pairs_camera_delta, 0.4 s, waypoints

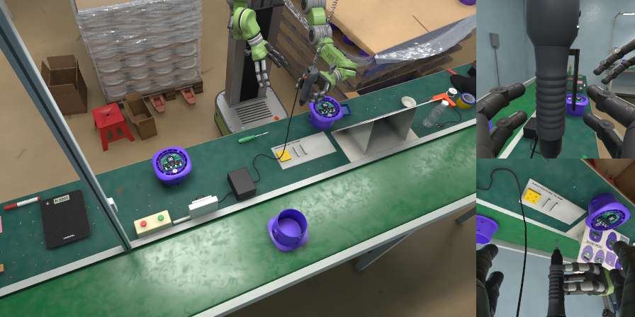R 148 -353 1476, 49 72 48, 52 -69 50, 126, tips 18 -74 147, 18 74 147, -18 74 147, -18 -74 147. L 279 -281 1454, -80 44 -41, -59 -70 40, 69, tips 18 42 147, 18 -43 146, -18 -43 147, -18 42 147. Base. Camera 1400, 8 -54 -84

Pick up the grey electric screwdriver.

R: position x=+0 y=+0 z=+0 thumb thumb_x=+0 thumb_y=+0 thumb_z=+0 index index_x=+0 index_y=+0 index_z=+0 middle middle_x=+0 middle_y=+0 middle_z=+0 ring ring_x=+0 ring_y=+0 ring_z=+0 | L: position x=+1 y=+1 z=-1 grip=-1 thumb thumb_x=+0 thumb_y=-2 thumb_z=+0 index index_x=+0 index_y=+2 index_z=+0 middle middle_x=+0 middle_y=+2 middle_z=+0 ring ring_x=+0 ring_y=-2 ring_z=+0 | base forward=+0 left=+0 turn_left=+0.0
